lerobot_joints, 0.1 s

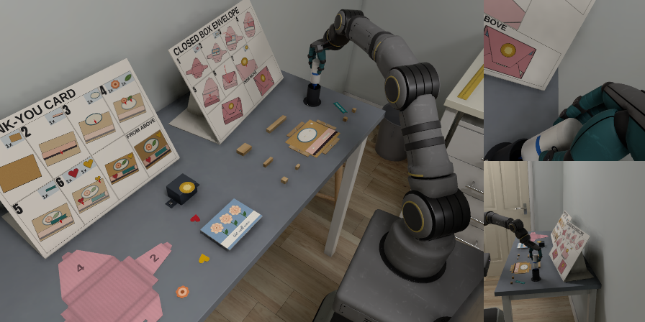R joints 43 37 -5 60 11 47 -13, 501 -406 127, 0 0 -100, 80 -60 0, 24, tips 13 19 104, 17 56 105, 4 56 105. Torso joints 426. Base. Camera 129 651 765, 38 -62 -69, -85 -52 0
{"j1.pos": 42.5, "j2.pos": 36.9, "j3.pos": -4.7, "j4.pos": 59.6, "j5.pos": 10.6, "j6.pos": 47.3, "j7.pos": -12.8, "grip.pos": 30, "thumb_x.pos": 13.2, "thumb_y.pos": 19.2, "thumb_z.pos": 104.3, "index_x.pos": 17.4, "index_y.pos": 56.1, "index_z.pos": 105.1, "middle_x.pos": 3.9, "middle_y.pos": 56.4, "middle_z.pos": 105.2, "t1.pos": 426.1, "forward.pos": 0.0, "left.pos": 0.0, "turn_left.pos": 0.0}

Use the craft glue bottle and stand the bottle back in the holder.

{"j1.pos": 42.7, "j2.pos": 37.0, "j3.pos": -4.2, "j4.pos": 64.6, "j5.pos": 11.0, "j6.pos": 42.2, "j7.pos": -13.7, "grip.pos": 12, "thumb_x.pos": 13.5, "thumb_y.pos": 25.6, "thumb_z.pos": 102.9, "index_x.pos": 17.1, "index_y.pos": 51.3, "index_z.pos": 104.0, "middle_x.pos": 3.3, "middle_y.pos": 54.4, "middle_z.pos": 104.5, "t1.pos": 426.1, "forward.pos": 0.0, "left.pos": -0.2, "turn_left.pos": 0.0}
